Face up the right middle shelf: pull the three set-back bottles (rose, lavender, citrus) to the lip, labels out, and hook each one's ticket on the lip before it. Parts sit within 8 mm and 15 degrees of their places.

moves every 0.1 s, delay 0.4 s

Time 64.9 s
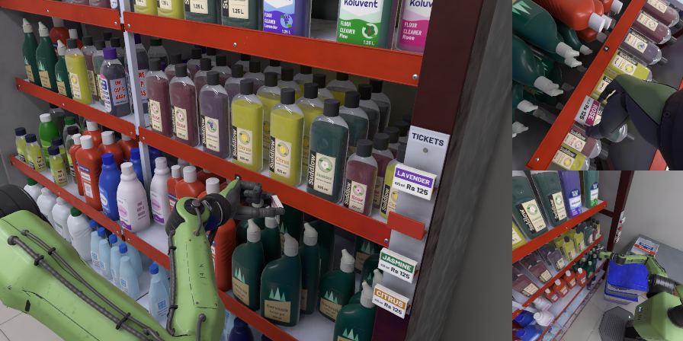C527 R507622451596515525474506596037t515512624i515582625m507545563r490542556e477624345

B500500579
B500500578
B500500575
B500500571
B500500565
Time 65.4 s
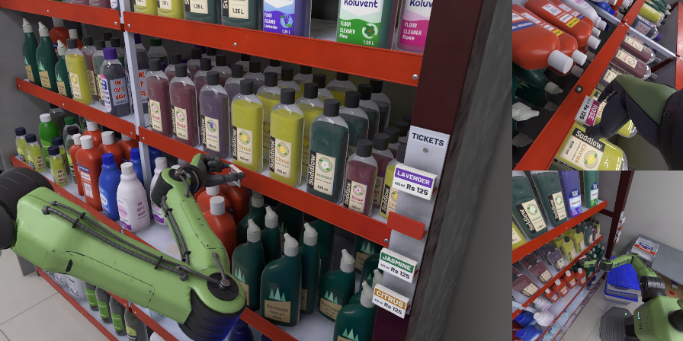C527 R481622489585515551448506585037t515512624i515582625m507545563r490542556e482624379

B500500558
B500500551
B500500542
B500500532
B500500522
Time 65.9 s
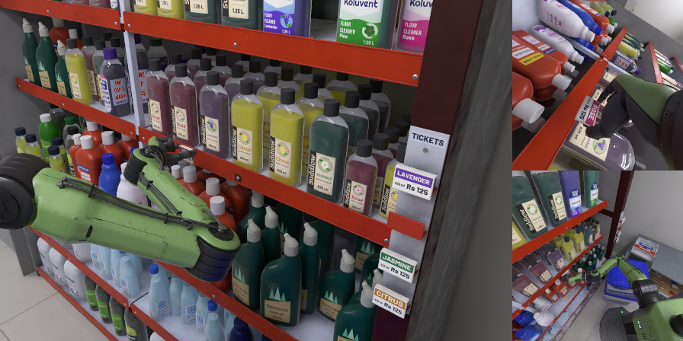C527 R450622516569515571428506569037t515512624i515582625m507545563r490542556e478624412

R501500500 B500500512
hold
hold
R500499499
hold
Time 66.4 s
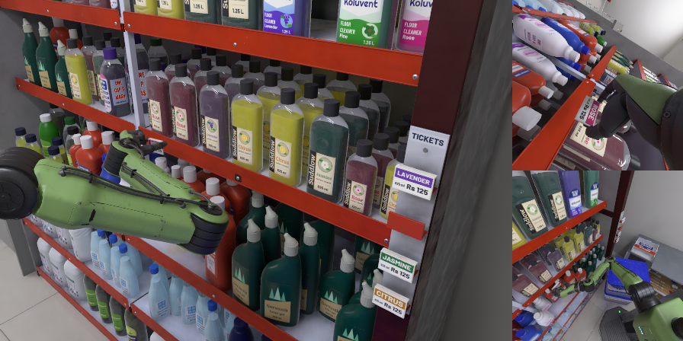C527 R426622528557515581418506556037t515512624i515582625m507545563r490542556e472624429

R500500500t502513499r500501500
hold
hold
hold
R506500507501501501500
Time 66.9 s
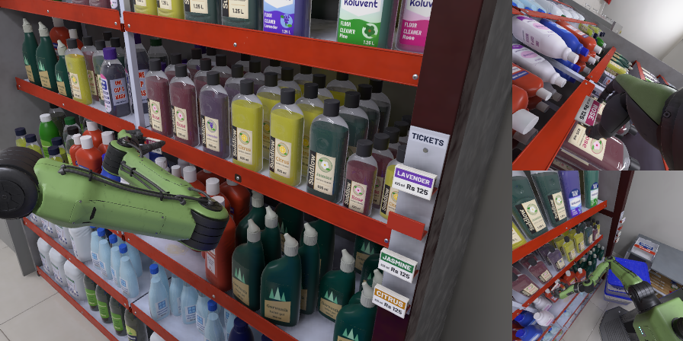C527 R424622529556515582417506555037t515512624i515582625m507545563r490542556e472623429

R513501515501503501500
R521503523502505502500
R525504528502505503500
R522503525502504503500
R516503518502503502500
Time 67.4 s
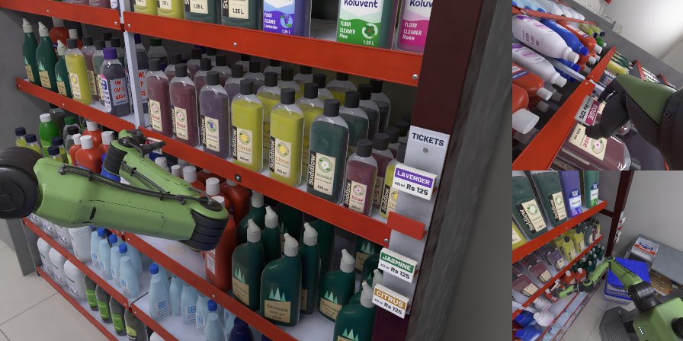C527 R426622530556515581417506556037t516512624i515582625m507545563r490543556e472623430

R508501509501502501500
hold
R500499500
hold
R500500500t500512499
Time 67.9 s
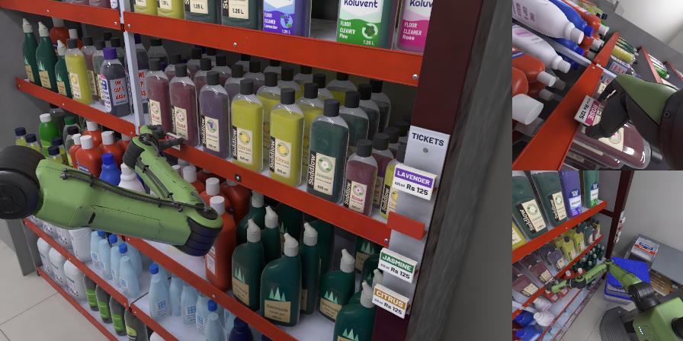C527 R436623542561515578422500562037t516512624i515582625m507545563r490543556e468629432

hold
R501500501
R503500502500501499500
R503501503
R501504502
R499506500499500500500
R499506499
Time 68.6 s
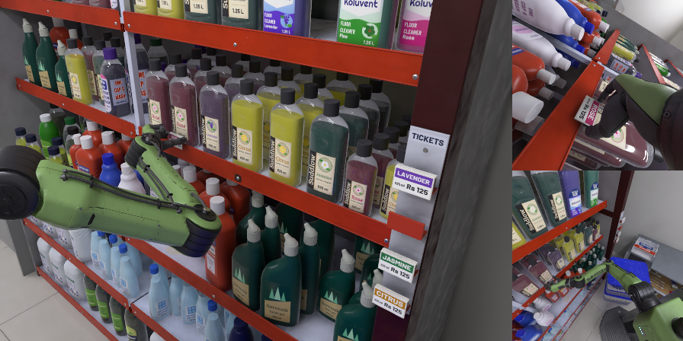C527 R438624543562515577422500563037t516512624i515582625m507545563r490543556e467629433

R500504499
R500502500
R500501500500500500500
hold
hold
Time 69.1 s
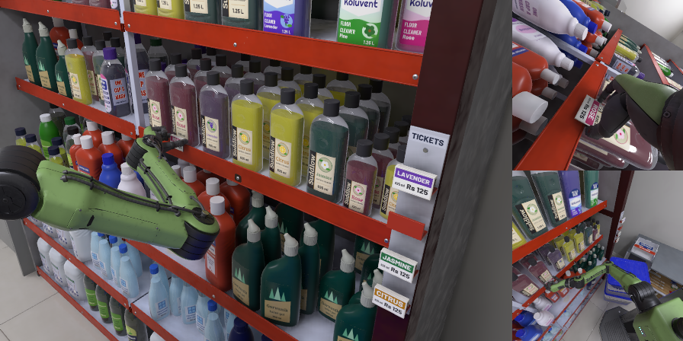C527 R438626544563515576423501564037t516512624i515582625m507545563r490543556e466631433

Rt500506500i501494500
Rt501500500i500499500
Rt500498500i500501500
Rt500497500i500503500
Rt500496500i500504500
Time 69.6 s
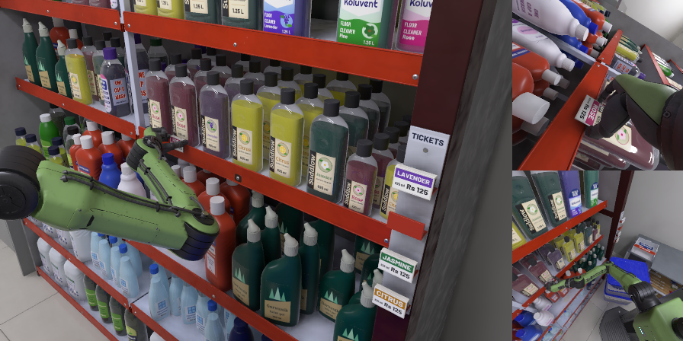C527 R439626544563516576423501563037t516512624i515582625m507545563r490543556e466631433

Ri500504500
hold
hold
R498499498
R494497494
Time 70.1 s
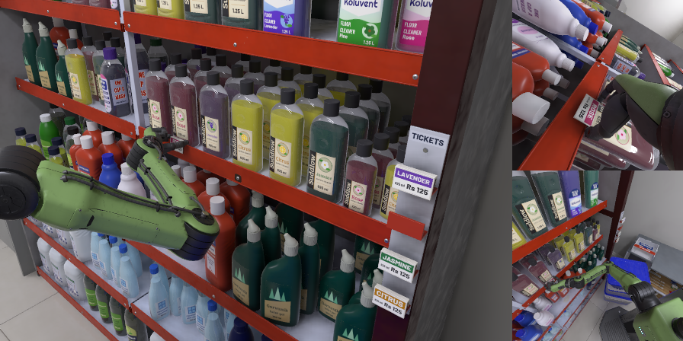C527 R439626544563516576423501564041t515508624i515585625m507545563r490543556e466631433

R488496487499500501500m500500502r500499502
R483495480498500501500m500499505r500499505
R479495477498500501500m500500506r500497507
R478497475498500501500m500500506r500498507
R480500478498499500500t499500500m500500506r500499505
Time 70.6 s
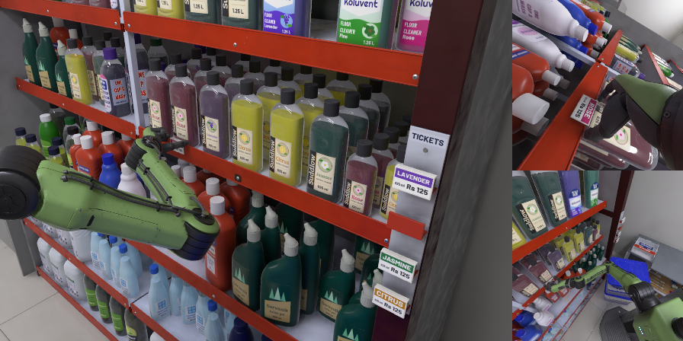C527 R438626543563516576423501563045t516506624i515587625m507545563r490543556e466631432

R485500484498499500500m500499505r500500503
R491500490
Rr500500501
hold
R500500500
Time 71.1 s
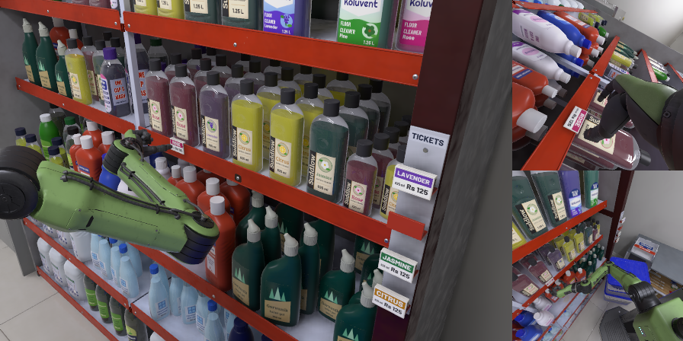C527 R428624532562519576422502563045t516506624i515587625m507544570r490540563e466633430

hold
B500500498
B500500490
B500500479
R501500499 B500500468
B500500459
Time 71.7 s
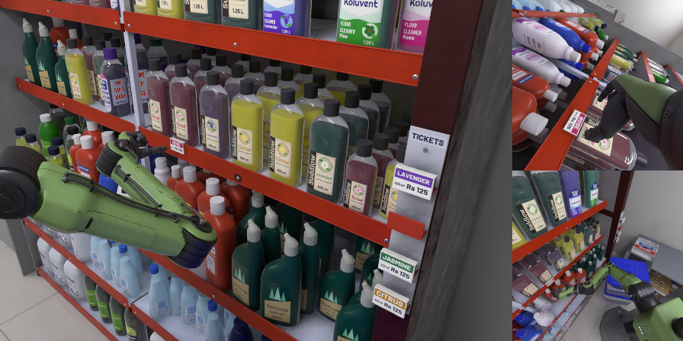C527 R425624528562520576422503563045t515506624i515587625m507543574r490540566e465634430

B500500450
B500500442
R501499500500501500500 B500500434
B500500429
B500500425
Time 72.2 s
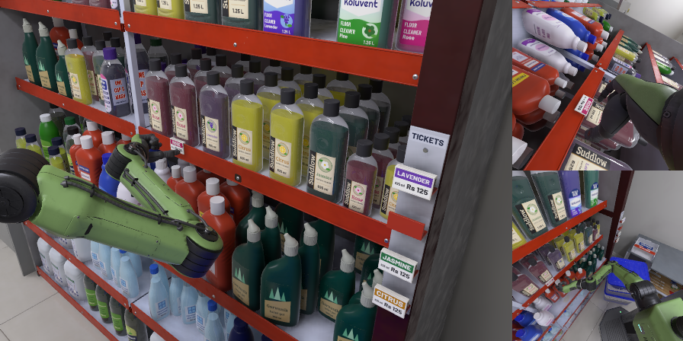C527 R436624523567521571427503568044t515506624i515587625m506543574r490540566e469634420

B500500423
B500500421
B500500421
B500500423
B500500427
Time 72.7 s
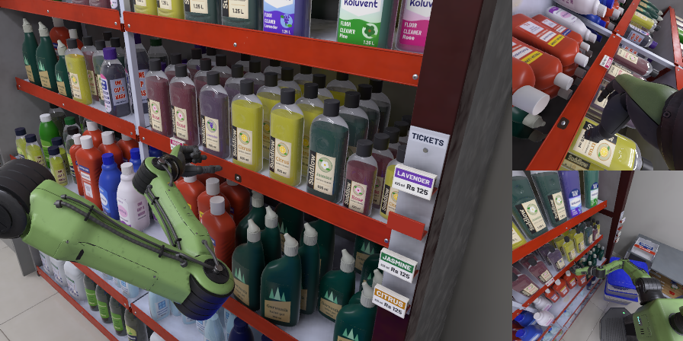C527 R472624498584521550448503586044t515506624i515587625m506543574r490540566e476634392

R499500500 B500500431
B500500437
B500500444
B500500453
B500500463
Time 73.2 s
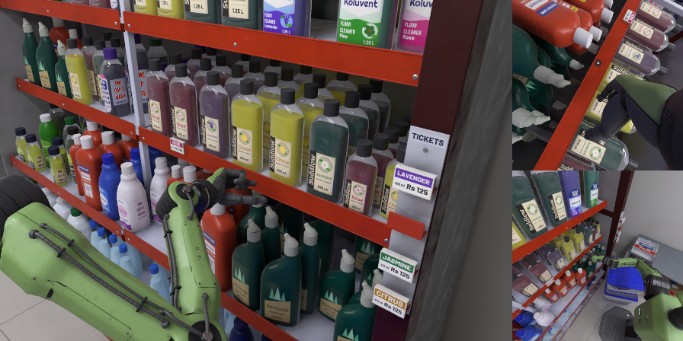C527 R499624464594521526473503596044t515506624i515587625m506543574r490540566e475634358

B500500473
R499500502 B500500483
B500500493
hold
R500500501
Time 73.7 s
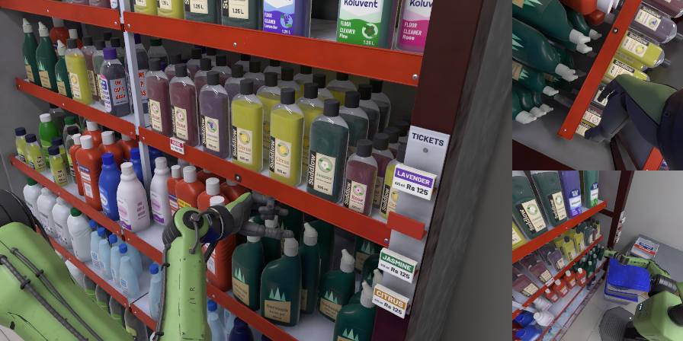C527 R514624431598521504495503600045t515506624i515587625m506543574r490540566e468634336

hold
hold
hold
R505498503502495499500t500495500i500505500
R510495506504489498500
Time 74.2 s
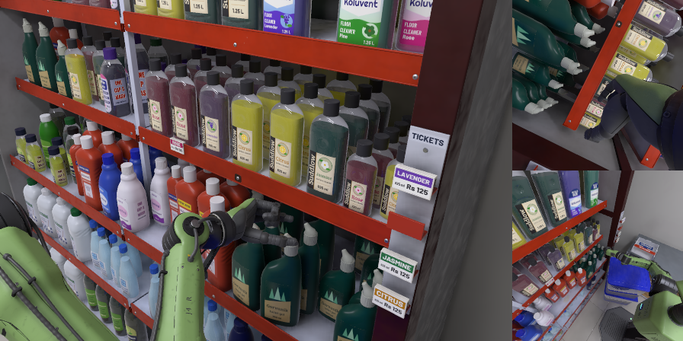C527 R516624427598521501498503600045t515506624i515587625m506543574r490540566e466635334

R515495509504485500500
R518495513504481502500i500502500
R520495514503480503500
R520494512502480504500
R519492508502481505500
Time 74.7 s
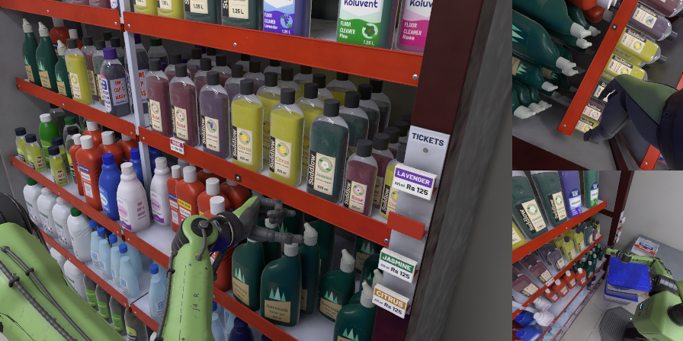C527 R518623429597519512488499599051t515502624i515592625m506543574r490540566e469627329

R517489503501481506500
R514486499501481507500
R511485495501481507500
R507483490501481507500
R502481486501481508500
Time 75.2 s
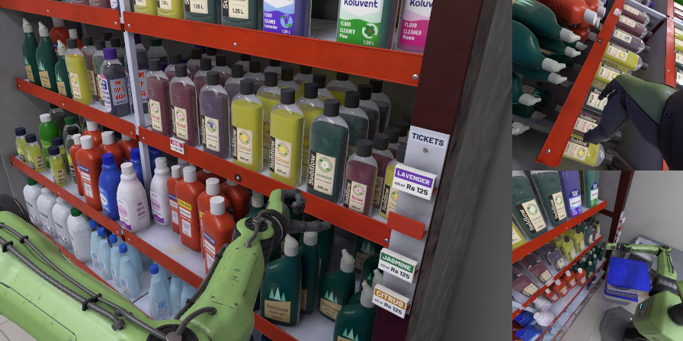C527 R529620436585524546454492589052t515501624i515593625m506543574r490540566e477598324

R498480481500481509500
R495479476500481509500
R493478471499481508500
R491477466499481508500
R491476461499482508500
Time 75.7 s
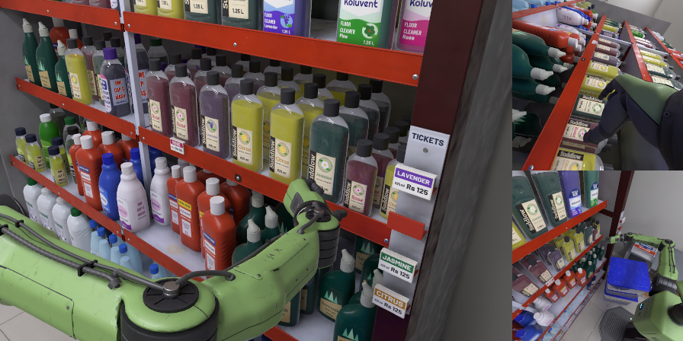C527 R532611432559534573428483567052t515501624i515593625m506543574r490540566e479584325

R492475456498484507500
R496475454498487505500
R500475454499491502500
R507474456501496499500
R514473459502502495500
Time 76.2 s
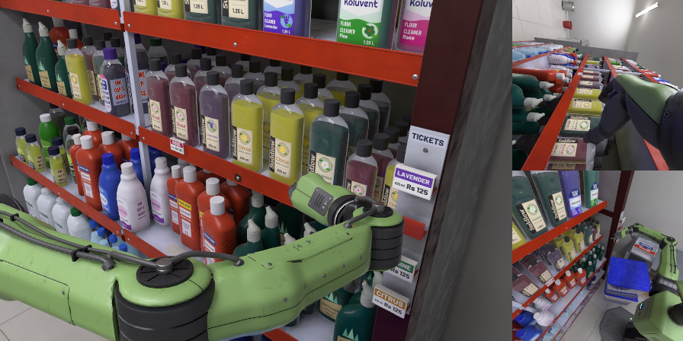C527 R528599414526543587413472540052t515501624i515593625m506543574r490540566e479578326

R523473466503508491500
R530474473504513487500
R535475482504516483500
R539477492503518480500
R535485506504516482500
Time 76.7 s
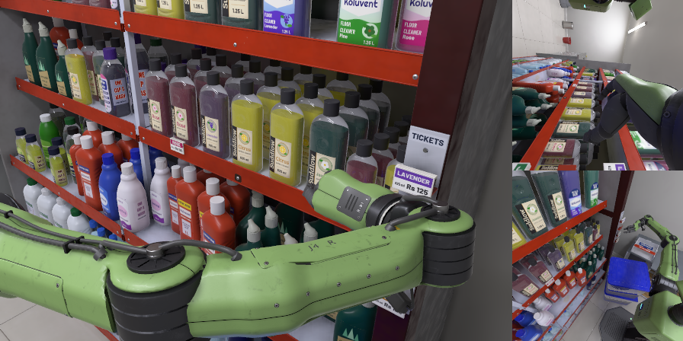C527 R533584390521542588410473534052t515501624i515593625m506543574r490540566e478574326

R528494516505513485500
R520500517506509490500
R512502513505506494500
R506502508
hold
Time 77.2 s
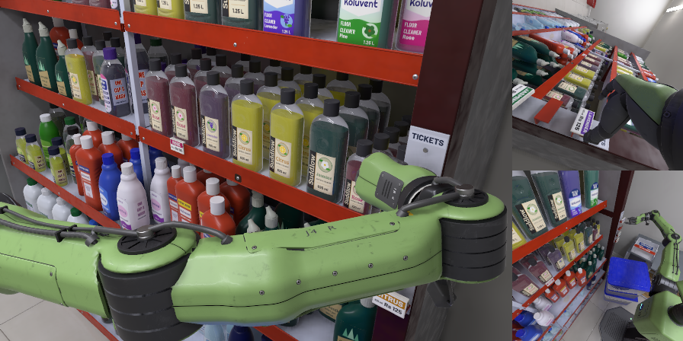C527 R552573386555523580418497558052t515501624i515593625m506543574r490540566e477569327

R500500501500500499500
hold
hold
R499501499500499501500t500504500i500495500
R498501499t500512500i500488500
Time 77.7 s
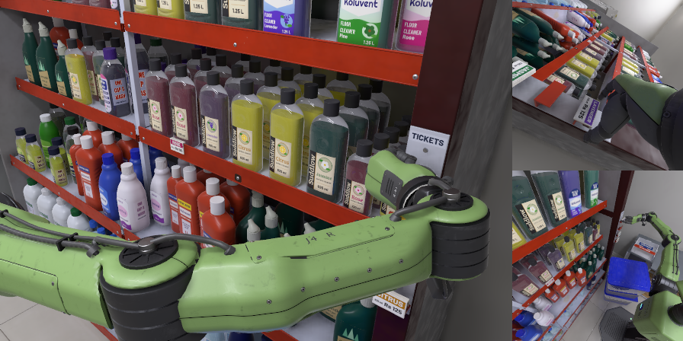C527 R557573390563514576423500564052t515501624i515593625m506543574r490540566e477571326

R498501499i500488500
Rt500511500i500489500
Rt500499500i500499500
R500499501t500503500i500496500
R500495501t501507500i501491500m500500497r500500497
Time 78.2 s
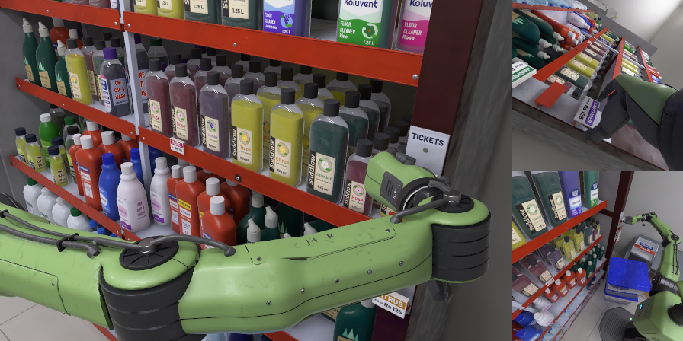C527 R557573390562514577422500563041t515508625i515585625m506543574r490540566e477572326

R499491501t501512499i501489499
R499488500500501499500m500500497r500500497
R499488499t501513499i501488499m500500497r500500497
R495491494498499502500m500500497
R490495489497496505500t500512499m500500497r500500497
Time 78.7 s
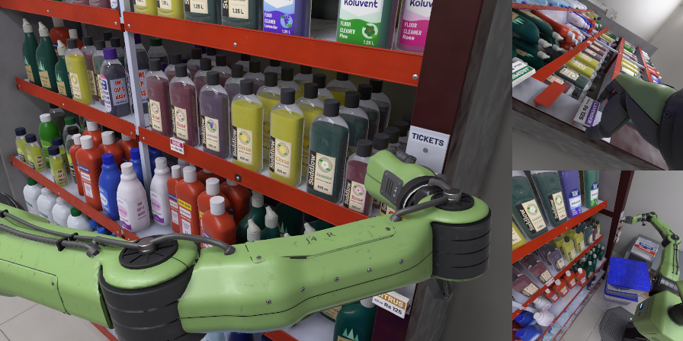C527 R557572390562514577422500563037t515510625i515581626m507543572r490540564e477571326

R484500488497493509500m500500497r500500497
R478505489497490513500
R471510496496487516500m500500497r500501497
R466514504495485518500
R463519516494484518500
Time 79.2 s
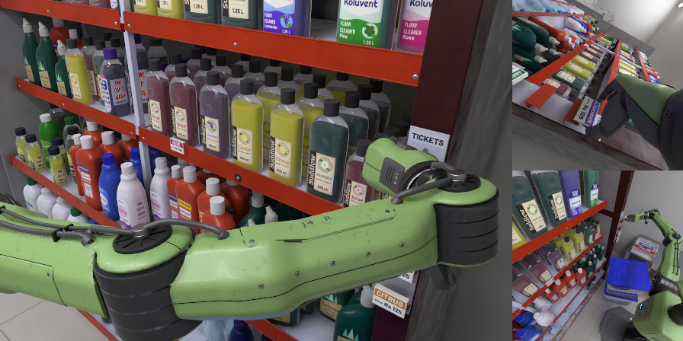C527 R554568387559519579420498560036t515511625i515581626m507544568r490541560e477568326

R464524526494484516500m500501498r500501499
R470527537495489512500
R478529544497494508500
R487530548499501503500
R495530550500507499500
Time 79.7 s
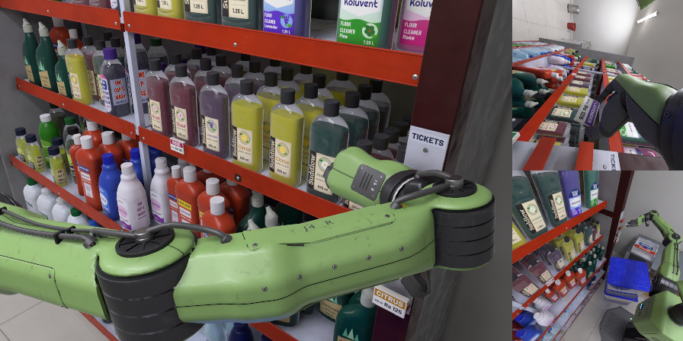C527 R538575387532539586412479542036t515511624i515581626m507544565r490541557e477569326

R501529549501512495500
R506528546501515492500
R508527540500517491500
R507525535500518491500
R505523530500518490500
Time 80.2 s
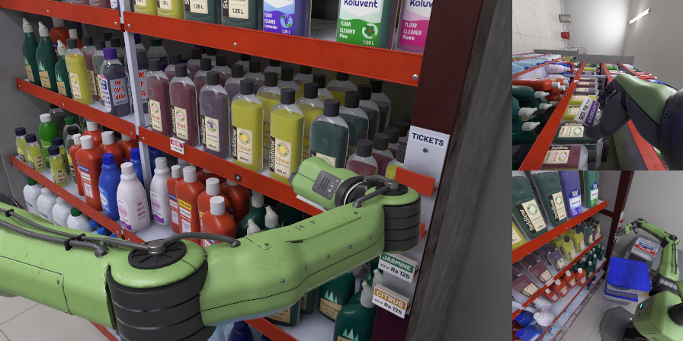C527 R527591411521547586412470538037t515511624i515581626m507545563r490542556e478573327

R503522525499518490500
R500520520499518491500
R496519515499517491500
R492518511498517491500
R489516506498517492500
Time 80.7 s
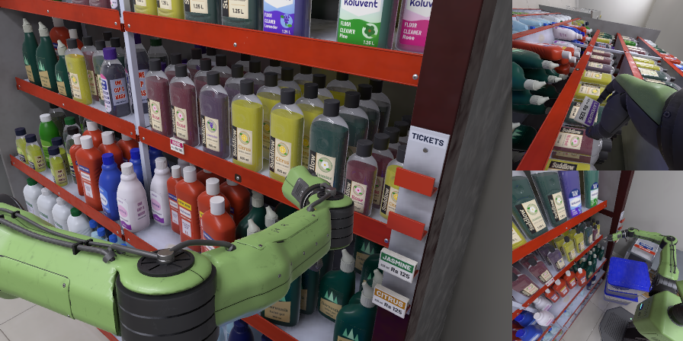C527 R530605431551541575424482562037t515511624i515581626m507545563r490542556e479576327

R485513502498517493500
R481512497498516493500
R479511492498516493500
R479510487498516494500
R482508485498515496500
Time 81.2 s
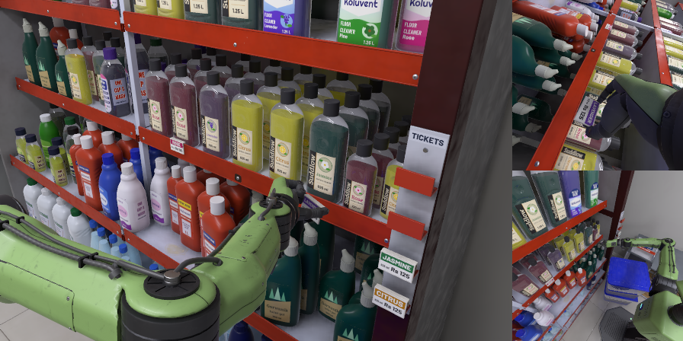C527 R527616438580531551448495585037t515511624i515581626m507545563r490542556e479582326

R487507486497512497500
R493504491498507498500
hold
hold
hold
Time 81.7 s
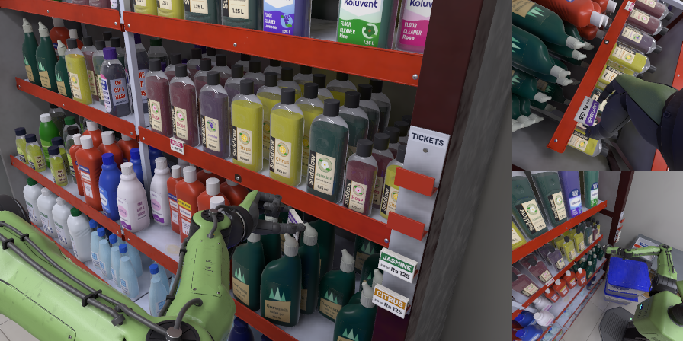C527 R517621431594524524474503597037t515511624i515581626m507545563r490542556e477597324

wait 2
B500500503
B500500511
B500500524
B500500537
B500500549
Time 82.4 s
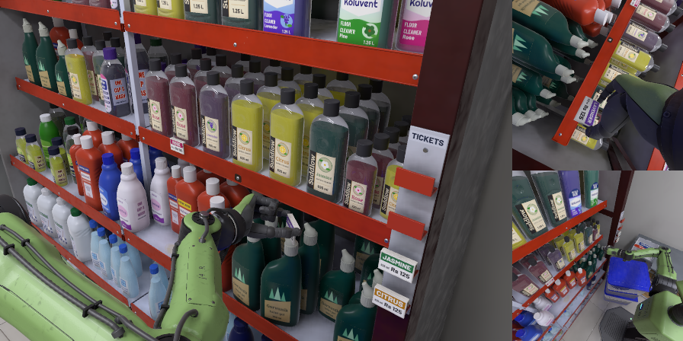C527 R516622429595523520478504597037t515511624i515581626m507545563r490542556e476601323

B500500558
R499500501 B500500565
B500500571
R499500501500499500500t502512499r500501500 B500500574
B500500576
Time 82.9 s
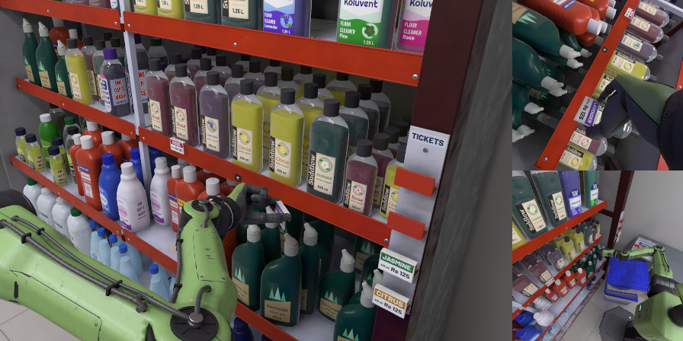C527 R510622445593523530468504595037t515511624i515581626m507545563r490542556e481601336

B500500575
B500500573
B500500567
B500500560
B500500551
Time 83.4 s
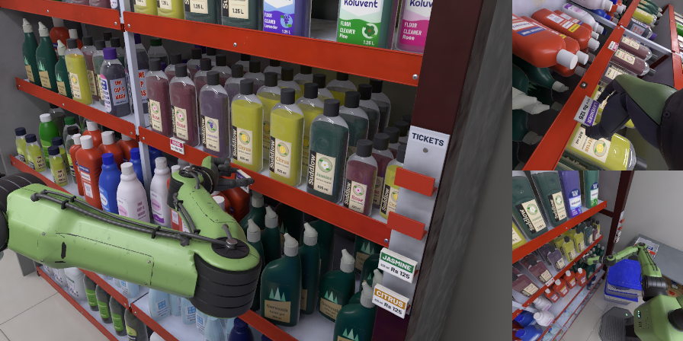C527 R487622483581523555443504582037t516511625i515581626m507545563r490543556e489601369

B500500541
Rt499512499 B500500529
B500500517
R501499499500501500500
hold
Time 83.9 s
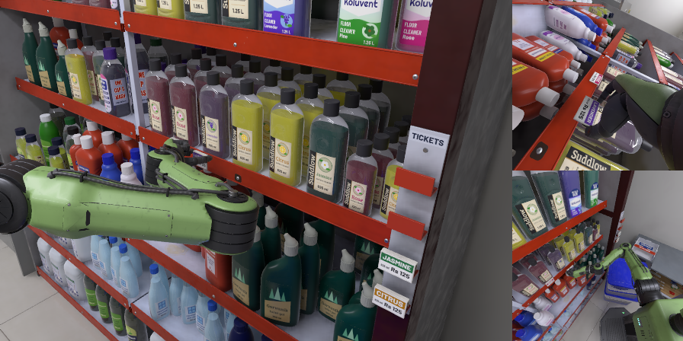C527 R458622510565523572425504566037t516511625i515581626m507545563r490543556e488601401

hold
hold
hold
R505501503
R511501507500501501500
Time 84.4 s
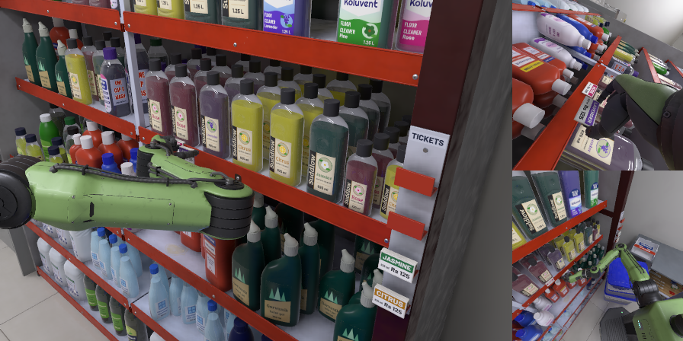C527 R450622516561523576422504562037t515511624i515581626m507545563r490543556e486601408

R518502511501502502500
R523503514501502502500
R521503512
R515502508500501501500
R507500503
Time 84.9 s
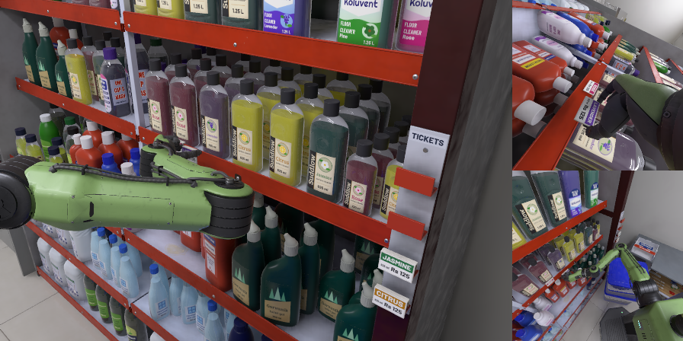C527 R453622517562523575422504563037t515511624i515581626m507545563r490543556e486600408

hold
R499500500
hold
hold
R502500502501500500500
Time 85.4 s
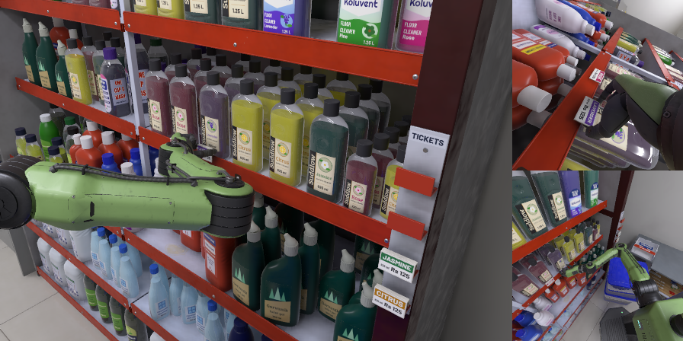C527 R462623522563524574424501565037t515511624i515581626m507545563r490543556e486600408

R504501504502500500500
R503504503501499500500
R501506501
R500506500
R500505500
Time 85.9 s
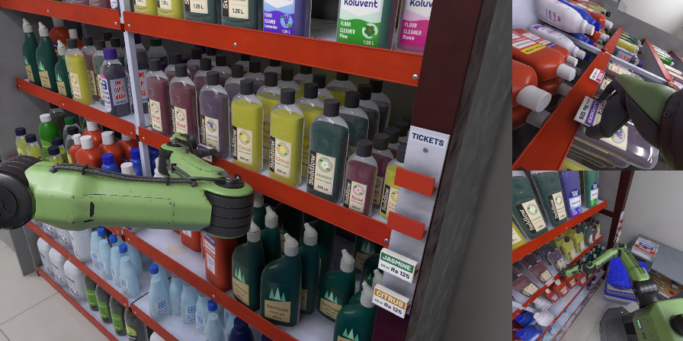C527 R462623523563524574424501565037t515511624i515581626m507545563r490543556e486601408

R500503500
hold
hold
hold
Rt501506500i500494500
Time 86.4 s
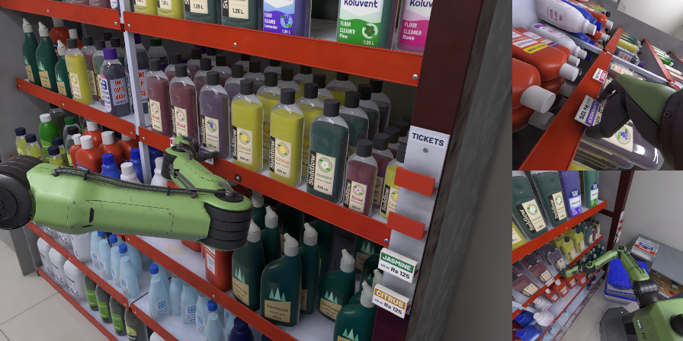C527 R463626523562523575423500564037t515511624i515581626m507545563r490543556e485606407

Rt500501500i500499500
Rt500498500i500501500
Rt500497500i500503500
Rt500496500i500504500
hold
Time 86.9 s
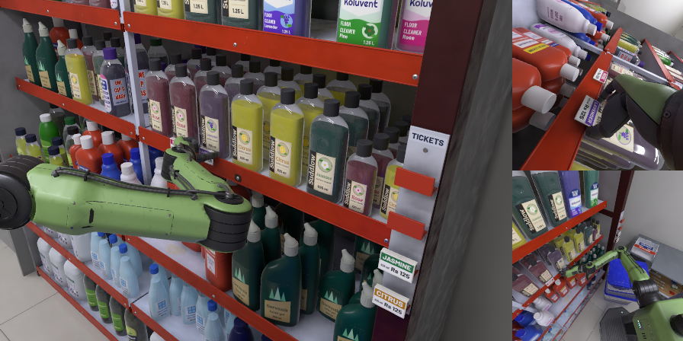C527 R463626523562523575423500564037t515511625i515582626m507545563r490543556e485607407

hold
hold
R497499498
R494497494498501501500
R489496489497503501500i500501500m500499505r500498504
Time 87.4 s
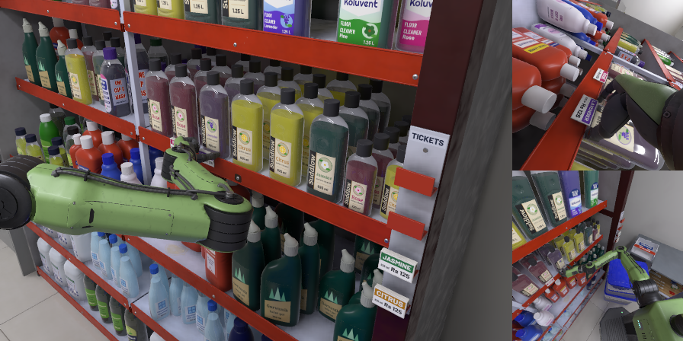C527 R463626523562523575423500564044t515507625i515586626m507545563r490543556e485607407

R484495484497504500500m500498507r500497506
R484495483497504500500m500499508r500497507
R488497486498503500500m500500506r500499506
R492499491m500501504
hold
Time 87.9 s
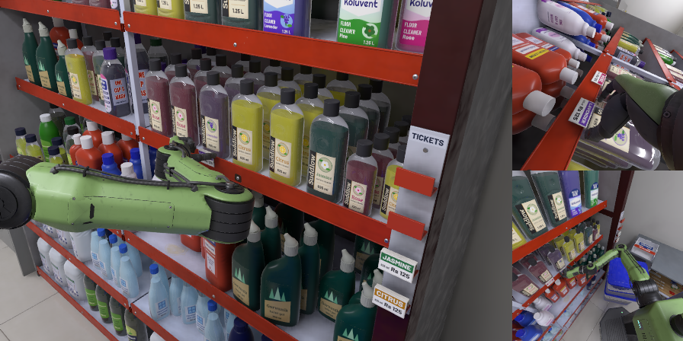C527 R460625520564526572425501566044t515506625i515587626m507544565r490542558e486602408

Rr500500501
Rm500500501r500500501
R500500500500500500500
hold
B500500497
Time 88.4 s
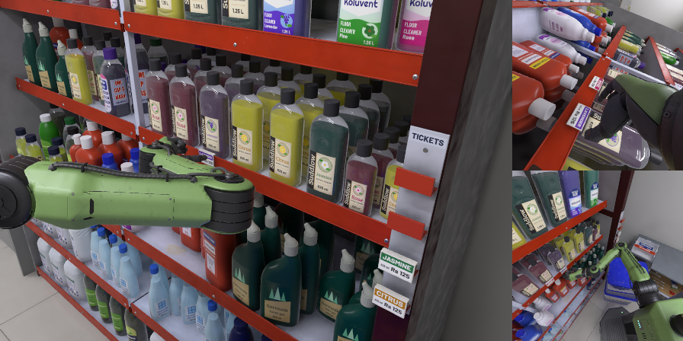C527 R455624514567527569427503569045t515506625i515587626m507544573r490540565e486598408

B500500488
B500500475
B500500461
B500500449
R501500499 B500500440
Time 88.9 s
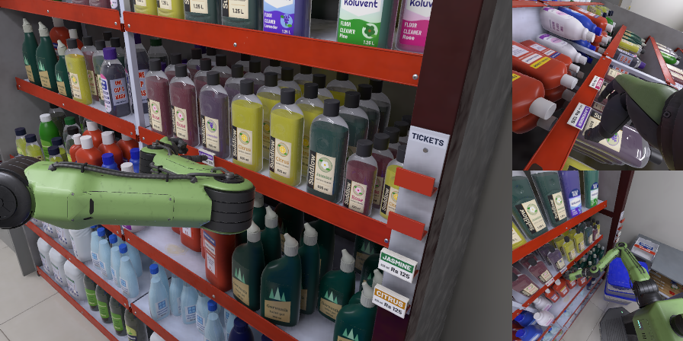C527 R456624514567527569428503569045t515506625i515587626m507544574r490540566e487598408

B500500433
R500500499500500500500 B500500428
B500500425
R500499499500500500500 B500500425
B500500427
